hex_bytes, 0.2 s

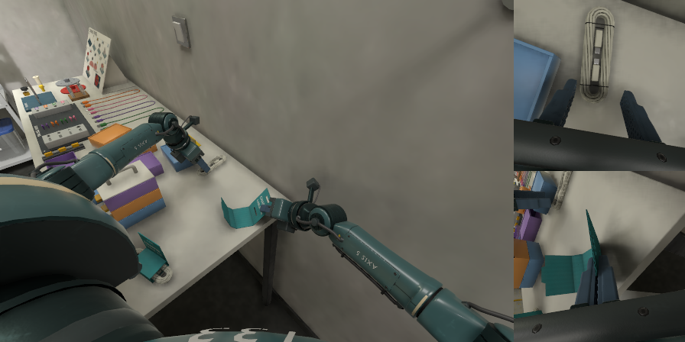R 25 517 427, -59 55 59, 76 62 18, 1. L -193 517 623, 28 92 28, 72 -1 -70, 56. Base. Head 31 41. Camera 565, 0 66 75, 100 0 0

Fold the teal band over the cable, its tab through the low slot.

800800800800800800FFF7E77D983E86279A7457E4800800800800800
